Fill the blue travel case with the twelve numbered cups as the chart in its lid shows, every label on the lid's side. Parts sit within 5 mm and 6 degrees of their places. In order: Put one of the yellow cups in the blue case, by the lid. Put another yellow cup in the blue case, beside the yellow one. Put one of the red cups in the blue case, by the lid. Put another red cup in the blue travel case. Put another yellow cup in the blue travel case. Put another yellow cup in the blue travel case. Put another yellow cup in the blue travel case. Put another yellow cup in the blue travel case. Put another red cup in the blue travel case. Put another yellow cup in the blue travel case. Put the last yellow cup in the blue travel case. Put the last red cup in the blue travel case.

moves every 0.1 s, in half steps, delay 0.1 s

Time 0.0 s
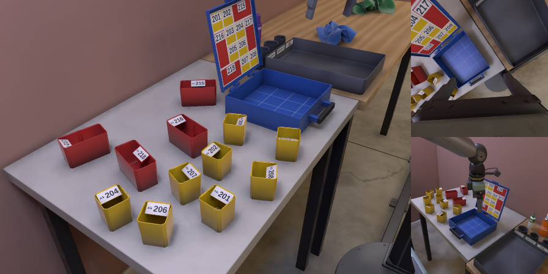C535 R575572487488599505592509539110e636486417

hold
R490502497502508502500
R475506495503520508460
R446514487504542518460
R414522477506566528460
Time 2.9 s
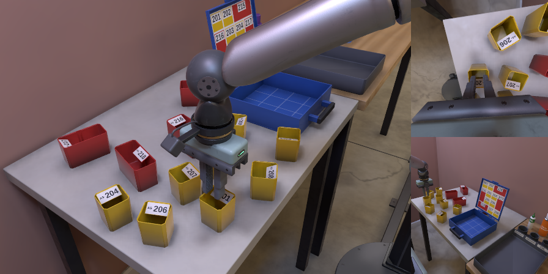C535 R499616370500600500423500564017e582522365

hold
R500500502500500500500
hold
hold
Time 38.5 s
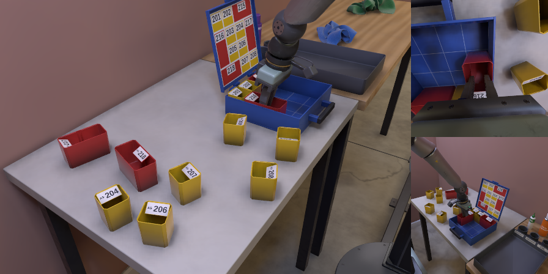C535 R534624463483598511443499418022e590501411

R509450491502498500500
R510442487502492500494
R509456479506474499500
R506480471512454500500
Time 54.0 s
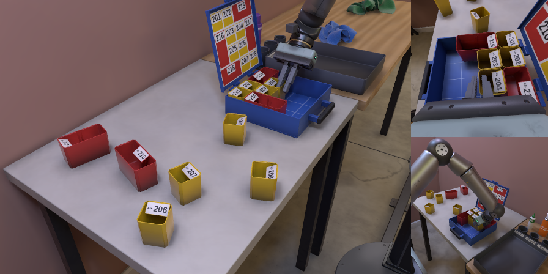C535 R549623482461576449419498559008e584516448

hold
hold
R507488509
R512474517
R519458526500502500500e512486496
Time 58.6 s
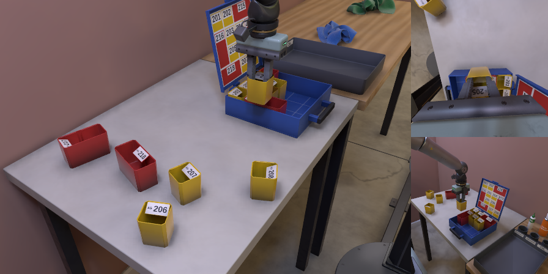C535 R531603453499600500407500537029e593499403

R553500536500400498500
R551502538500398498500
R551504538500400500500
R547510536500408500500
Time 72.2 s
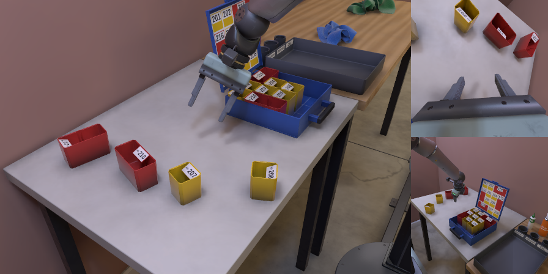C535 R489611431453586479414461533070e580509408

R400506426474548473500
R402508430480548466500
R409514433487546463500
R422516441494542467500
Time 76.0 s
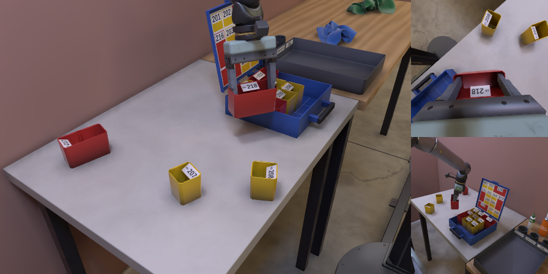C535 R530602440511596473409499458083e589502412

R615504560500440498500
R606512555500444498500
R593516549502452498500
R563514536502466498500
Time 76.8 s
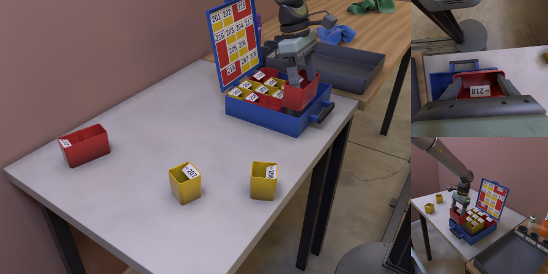C535 R558606455523596483442500419083e599496417

R500500500
hold
hold
R498508500
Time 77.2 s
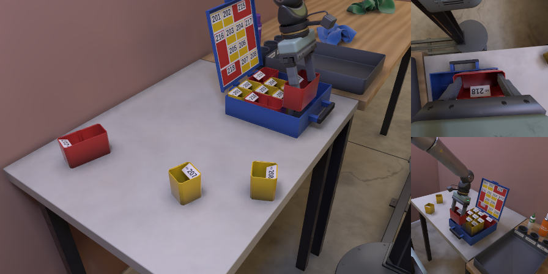C535 R558606455524596483442500419083e598496417

R496518502
R498534502
R500546500
R498554498
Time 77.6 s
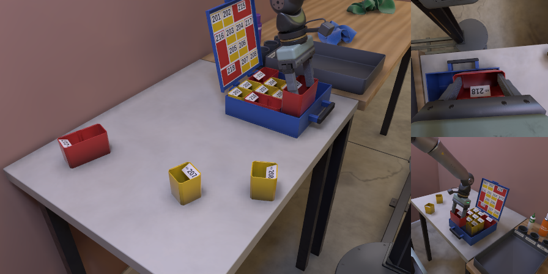C535 R557613455524596483442500419083e594499418

R498554498
R500546498
R500532500
R500518500
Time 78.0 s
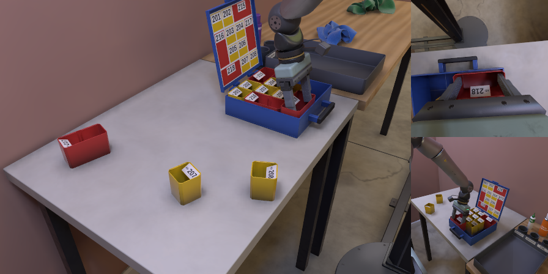C535 R557623455524595483442500419083e588503419

R500508500
R500504500
hold
R500502500500500502493
hold
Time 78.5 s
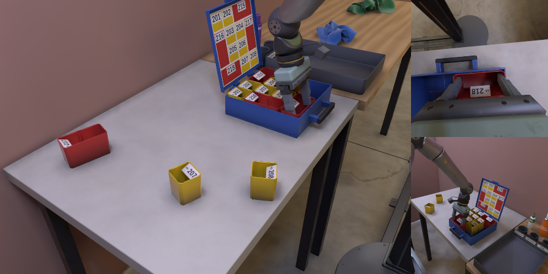C535 R557624455524596483441500419083e588503419

hold
hold
hold
hold
R496486502
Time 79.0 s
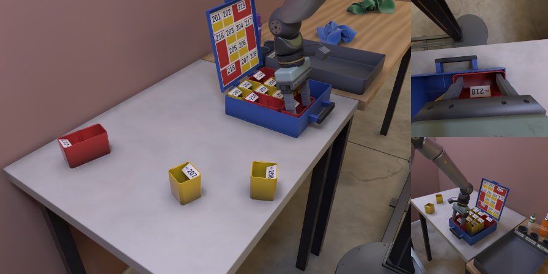C535 R557624455523596483441500419076e588503420

R493468505
R485450506502502502500
R474442503506508503460
R456460484522522513460
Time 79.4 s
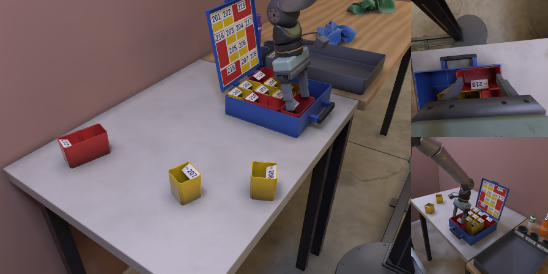C535 R554614456522596485439501421063e592500418

R437482462536538526460
R422494443539552539481
R413498437539558549500
R406500427527564555500
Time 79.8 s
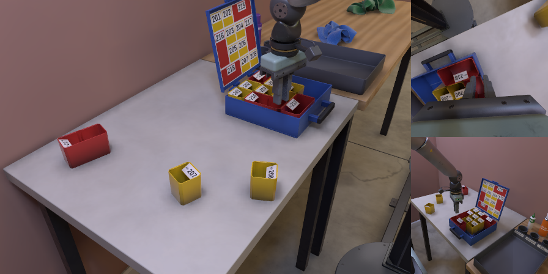C535 R537612445494599510415500448017e600495403

R400500416514568561500
R398498410499568555500
R399498406481566543500
R401502406469566528500
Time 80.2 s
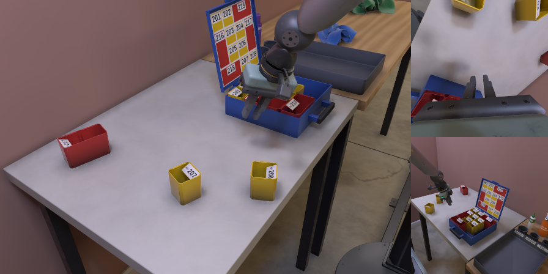C535 R515612426465591521406465496017e599499386

R405502403462568515500
R409506401459570497500
R413508402457572479500
R419514404462568469500
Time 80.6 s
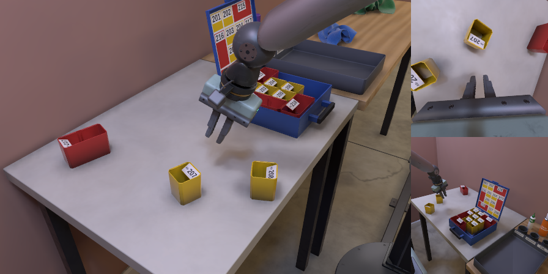C535 R495613404475596511420473554017e585515371

R429518414469564466500
R449520436480550470500
R471516461489530479500
R486508484497516490500
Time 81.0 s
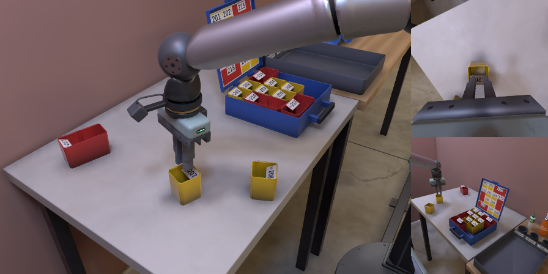C535 R483616389499600500443499582017e569534371

hold
R498500500
R500500502498500500500
hold
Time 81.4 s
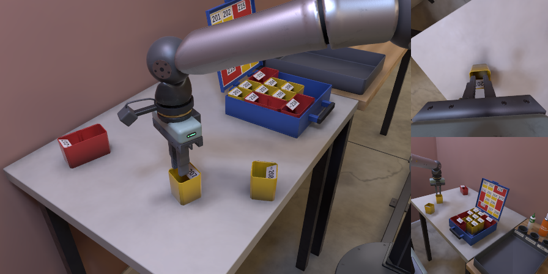C535 R483617389500600500445500584017e568535371

hold
hold
R498516500
R498532500
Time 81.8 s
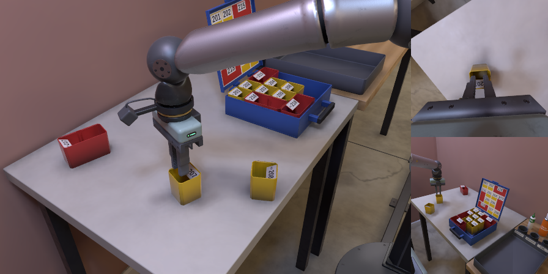C535 R482618389500600500445500584017e568536371

R500538500
R502530500
R500520500
R500510500500500500515
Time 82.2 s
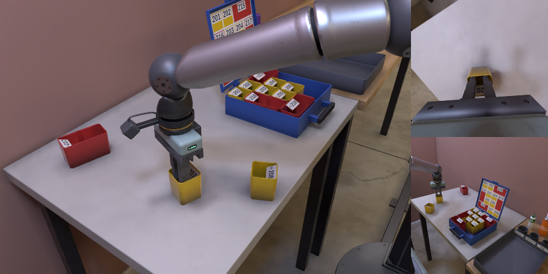C535 R482624389500600500445500584017e567538371

R500504500
hold
hold
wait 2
R500486500
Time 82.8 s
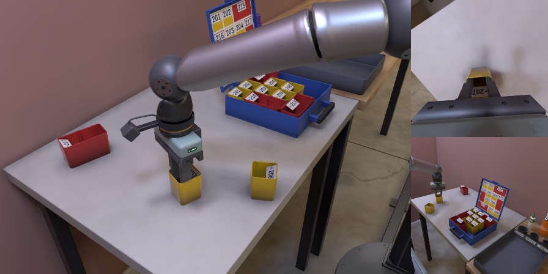C535 R482625389500600500445500584029e567539371

R502466502500498500500
R511434511500492500500
R525414525500482500500
R553416548500466500500
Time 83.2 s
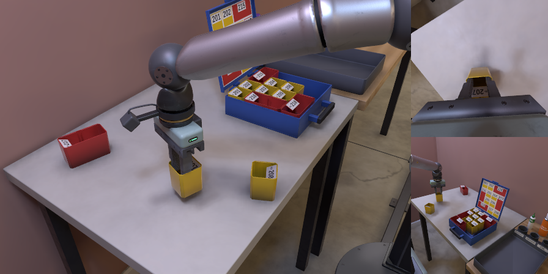C535 R484615391500600500442500581029e571531372

R575434569500452500500
R589460581500444500500
R594484587500440500500
R596496588502438500500
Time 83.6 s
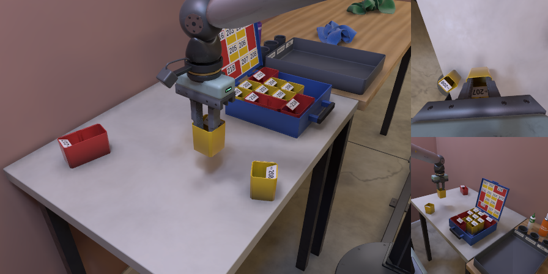C535 R501603406500600499416500554029e584512380

R596500588502438500500
R596500588500440498500
R596500590500440498500
R597500592502438500500
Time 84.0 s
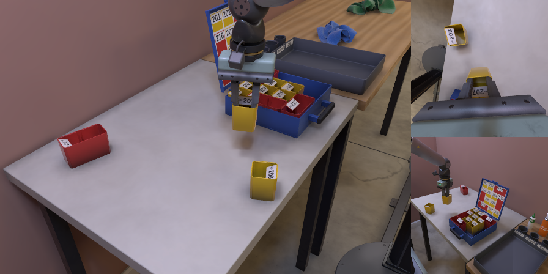C535 R522602426500600499401500511029e595499393

R596500590502438500500
R597500592500438498500
R597500592500438498500
R597500592502438500500
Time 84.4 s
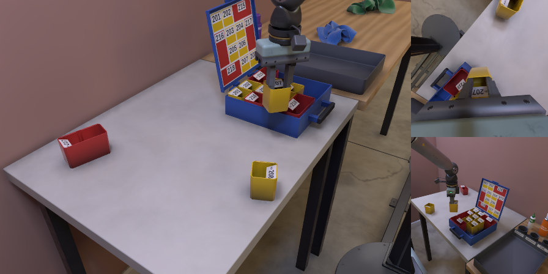C535 R544603446500600499407500464029e607492406

R594504591502440500500
R586510586500444498500
R574516577500450498500
R553514554502464500500
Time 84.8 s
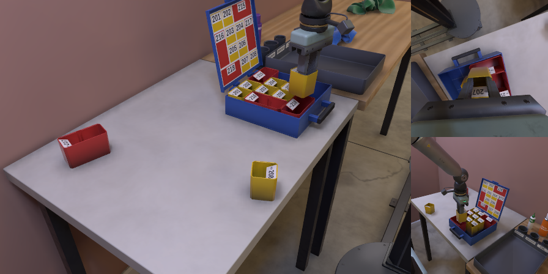C535 R563604465500600499431499428029e613490415

R530510530502478500500
R512504513
hold
hold
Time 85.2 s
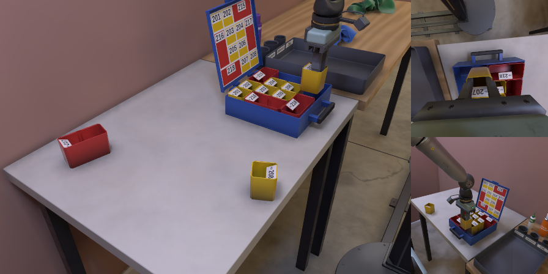C535 R570606471500600500441500419029e614490417

hold
R498508500
R496518501
R496534501500500498500
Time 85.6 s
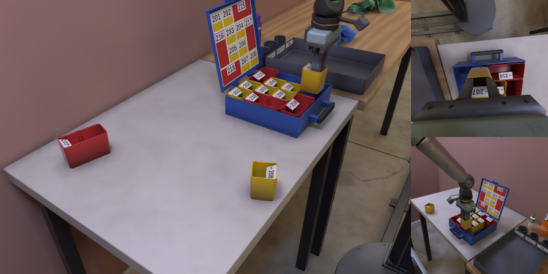C535 R569607471500600500441500419029e612491417

R500548500
R500556500
R500554498
R498546500
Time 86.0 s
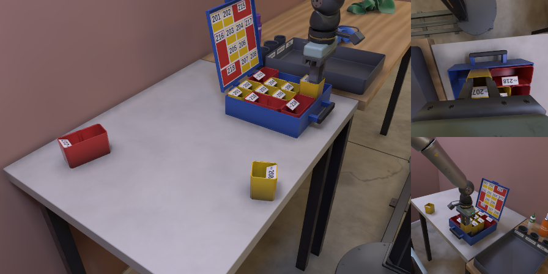C535 R569618471501600500441501419029e603495419

R498534500
R500520500
hold
R500502500500500500493
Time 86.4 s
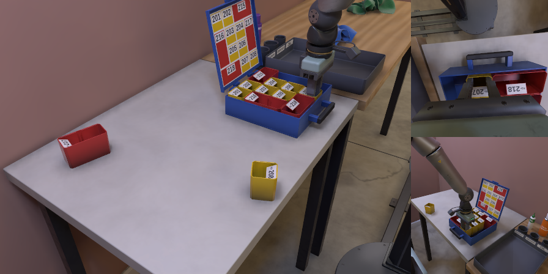C535 R569624471501600500441501419029e599496421

hold
R500502500
hold
hold
hold
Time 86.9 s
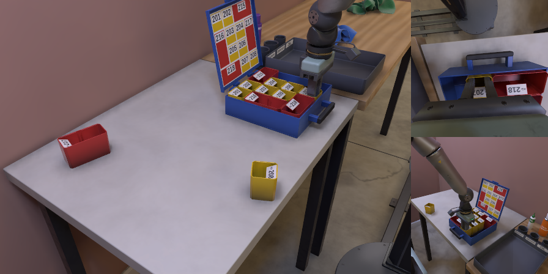C535 R569624471501600500441501419022e599497421

R500484500
R500468500
R498452496500502502500
R493446491502508504494
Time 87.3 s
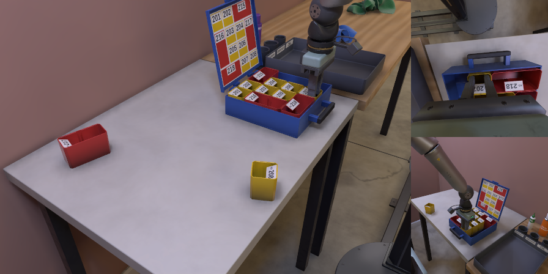C535 R568618471500600500441500419022e604494419

R483460474505528509500
R468482452508548517500
R453494431506568528500
R443498417500582534500
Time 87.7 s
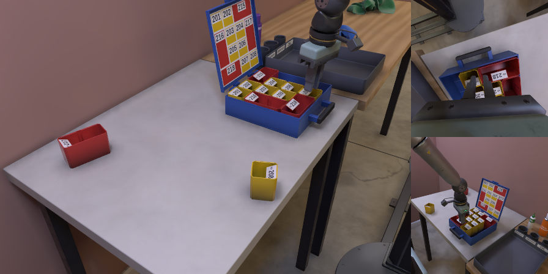C535 R562612461488599507418494444016e613490412

R440500409492588535500
R440500407484588532500
R444498406473588524500
R445500404466588516500e487508447
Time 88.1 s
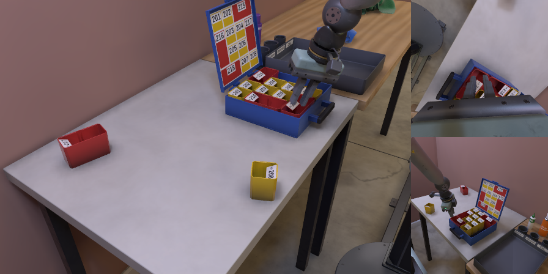C535 R549612441472596510405471508016e617489403

R445500404465586513500
R445500404465586507500
R447502404464586501500
R449502404465586492500
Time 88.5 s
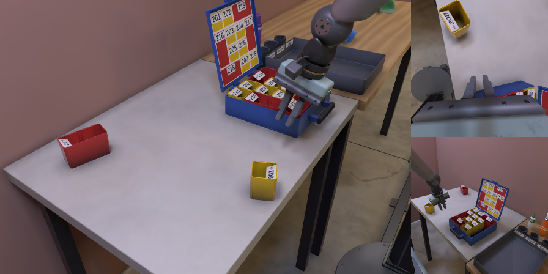C535 R537613420471596503433478571016e611493387

R451502403470588484500
R454506407477588477500
R459514413484582472500
R464518426492574471500
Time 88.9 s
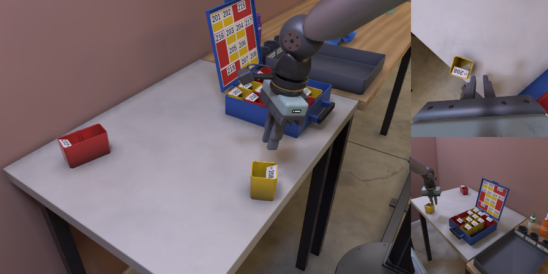C535 R527614399489599500490499599016e601508363

R475516449497552478500
R488512469498530488500
R496506488499514494500
hold
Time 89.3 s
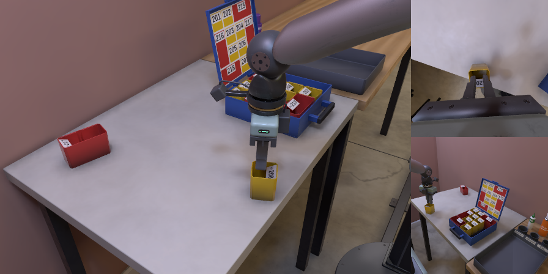C535 R523617391500600500517500599016e596518355

hold
hold
R500516502
R500534502
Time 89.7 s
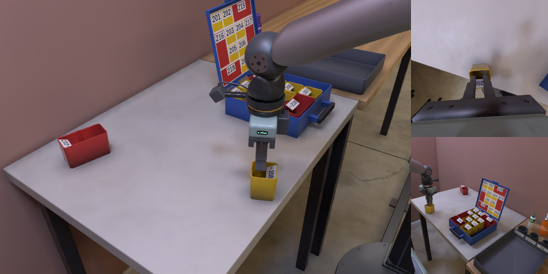C535 R523618391500600500517500599016e595518355

R500536500
R500530498
R500520500
R500510500500500502516
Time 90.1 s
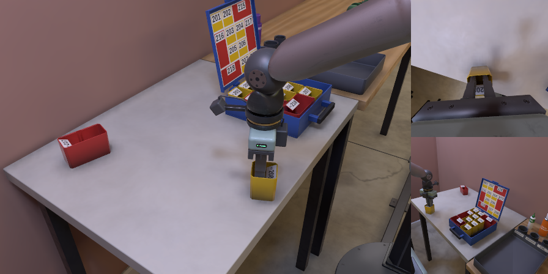C535 R523625391501600500517500599016e592521355

hold
R500500500
hold
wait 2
R500486500
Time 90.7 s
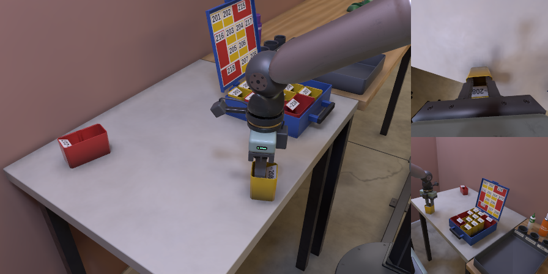C535 R523625391500600500517500599029e593521355

R500466502500498500500
R502436514500490500500
R504414532500476498500
R510416559500454500500
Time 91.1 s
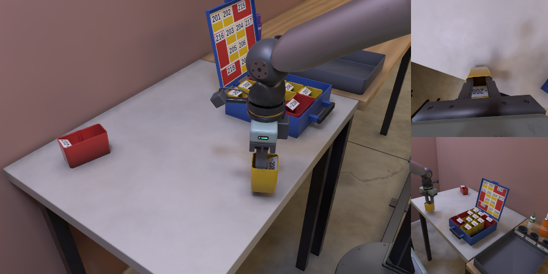C535 R523615394500600500511500599029e597514359

R517434585500434500500
R529462599500422498500
R538486604500416500500
R546496603500414500500
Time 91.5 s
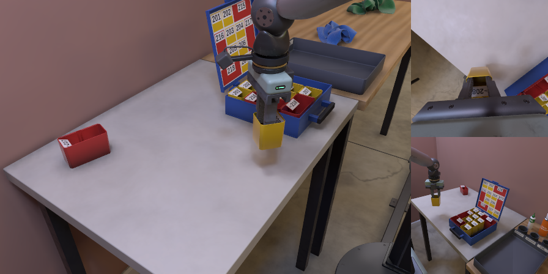C535 R528603412500600500461500592029e600503376

R551498602500414500500
R555500600500414500500
R561500599500414500500
R565500599502414500500
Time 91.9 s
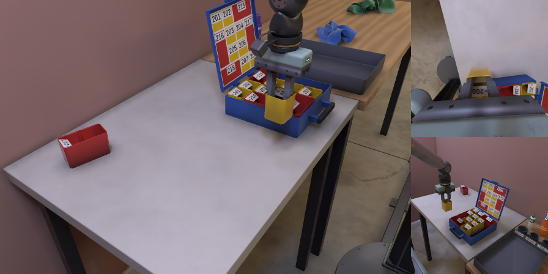C535 R540603435500600499413500549029e604495394

R569500598502414500500
R571500596500414500500
R575500595500414500500
R577500597500414500500
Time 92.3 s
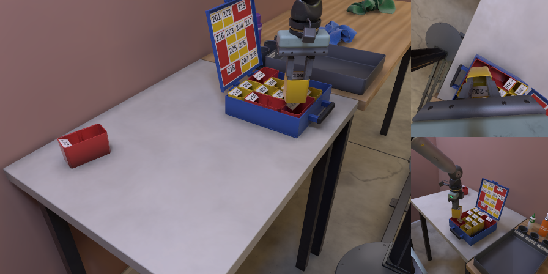C535 R555603456500600499401499486029e610491408

R577504595502416500500
R572510588502422500500
R564516574500430500500
R545514553500450498500
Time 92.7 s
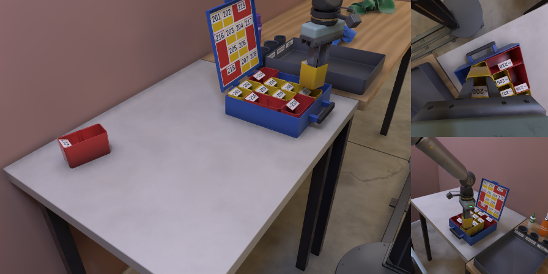C535 R572604476499600499427499432029e612491418

R524510531502472498500
R509504511502488500500
R502502504
hold
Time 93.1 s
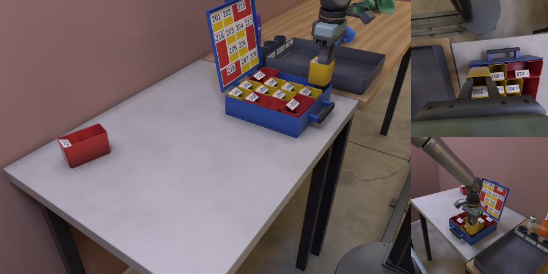C535 R577606482500600500441500419029e612491420

R498500500500500500500
hold
hold
R496502501
R494504501500498500500
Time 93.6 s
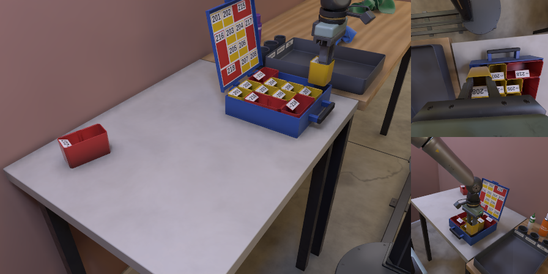C535 R577606482500600500441500419029e611491420

R496508501
R500514500
R500530500
R500546500
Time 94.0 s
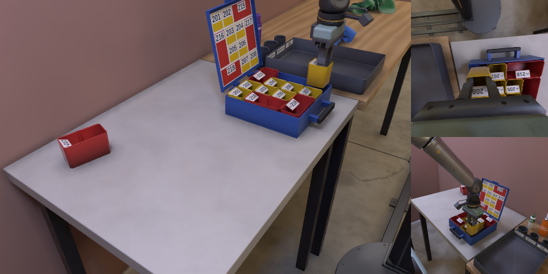C535 R576609482500600500442500419029e608493421

R502554498
R504554498
R500546500
R500534500
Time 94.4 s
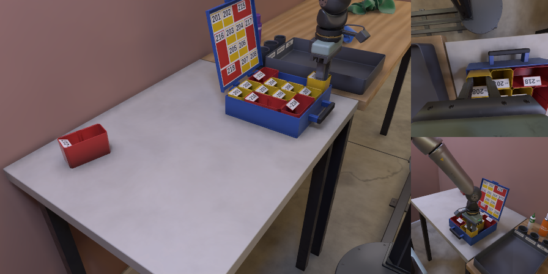C535 R576620482500600500442500419029e601497425

R502518500
R502508498
hold
R498502500
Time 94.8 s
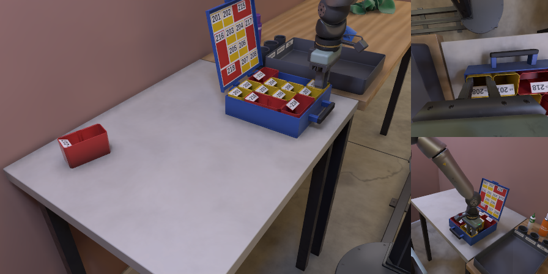C535 R577624482500600500442500418029e599497426

R498502500500500500493
hold
R500500500
hold
